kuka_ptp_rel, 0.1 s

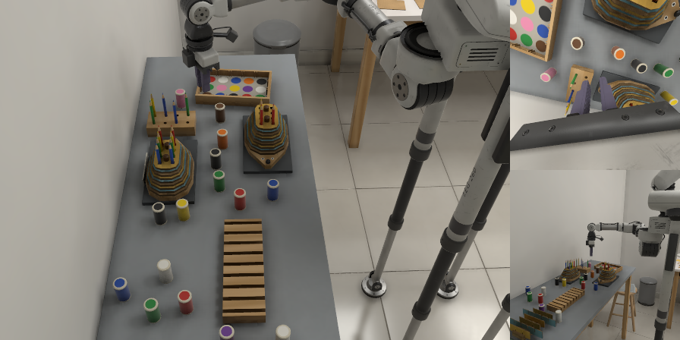R joints 72 101 -91 94 101 -88 -7, 730 -221 178, 0 0 -100, -49 87 0, 17. Torso joints 656. Base. Camera 642 919 1032, -3 -69 -72, -100 4 0

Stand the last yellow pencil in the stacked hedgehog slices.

PTP_REL {A1 -3.21, A2 -0.44, A3 -1.01, A4 -5.59, A5 -0.10, A6 -0.32, A7 1.34}
